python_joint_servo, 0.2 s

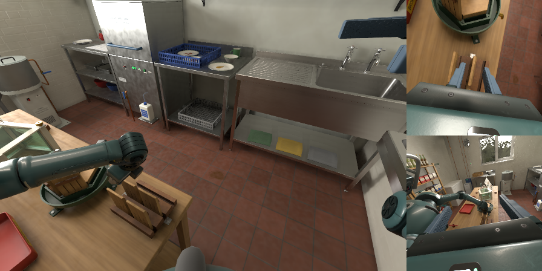R joints 47 35 24 129 -64 89 0, 310 -199 611, 27 96 -7, 96 -27 5, 110. L joints 70 38 -88 99 -133 97 120, 505 242 169, 27 42 -87, 85 -53 1, 40. Torso joints 469. Base. Head -3 39. Camera 115 -5 648, 78 -4 -63, -6 -100 0
right.servo_j([0.812, 0.612, 0.425, 2.246, -1.120, 1.553, -0.005])
right.gripper.move(0.110)
left.servo_j([1.217, 0.667, -1.533, 1.723, -2.329, 1.692, 2.089])
left.gripper.move(0.040)
torso.move(0.469)
base.move(0.000, 0.000, 0.000)
head.move(-0.057, 0.679)

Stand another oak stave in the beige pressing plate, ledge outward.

left.servo_j([1.212, 0.664, -1.536, 1.717, -2.335, 1.685, 2.090])
